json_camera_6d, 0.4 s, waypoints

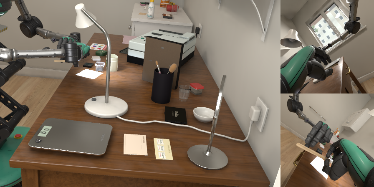R -272 -140 1357, -5 51 86, 7 -86 51, 0, tips 17 35 106, 19 55 108, 6 44 65, -10 42 57, -22 41 52. L -345 -158 1359, -7 85 -52, -6 52 85, 16, tips 15 -31 124, 24 -62 125, 6 -62 125, -10 -40 66, -21 -39 59. Base. Camera 529, 9 -91 -41
{"right": {"position": [-0.272, -0.140, 1.357], "rotation": [-0.996, -0.083, -0.012, 0.065, -0.855, 0.514], "gripper": 0.000, "thumb": [0.017, 0.035, 0.106], "index": [0.019, 0.055, 0.108], "middle": [0.006, 0.044, 0.065], "ring": [-0.010, 0.042, 0.057], "little": [-0.022, 0.041, 0.052]}, "left": {"position": [-0.345, -0.158, 1.359], "rotation": [-0.996, -0.090, -0.014, -0.059, 0.521, 0.851], "gripper": 0.016, "thumb": [0.015, -0.031, 0.124], "index": [0.024, -0.062, 0.125], "middle": [0.006, -0.062, 0.125], "ring": [-0.010, -0.040, 0.066], "little": [-0.021, -0.039, 0.059]}, "base": [0.000, 0.000, 0.000]}

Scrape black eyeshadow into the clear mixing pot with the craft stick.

{"right": {"position": [-0.272, -0.140, 1.357], "rotation": [-0.996, -0.083, -0.012, 0.065, -0.855, 0.514], "gripper": 0.000, "thumb": [0.018, 0.040, 0.105], "index": [0.020, 0.051, 0.106], "middle": [0.006, 0.045, 0.065], "ring": [-0.010, 0.042, 0.057], "little": [-0.021, 0.041, 0.052]}, "left": {"position": [-0.347, -0.145, 1.353], "rotation": [-0.994, 0.053, -0.095, -0.054, 0.522, 0.852], "gripper": 0.005, "thumb": [0.015, -0.037, 0.123], "index": [0.023, -0.059, 0.125], "middle": [0.006, -0.058, 0.124], "ring": [-0.010, -0.040, 0.065], "little": [-0.021, -0.039, 0.059]}, "base": [0.000, 0.000, 0.000]}
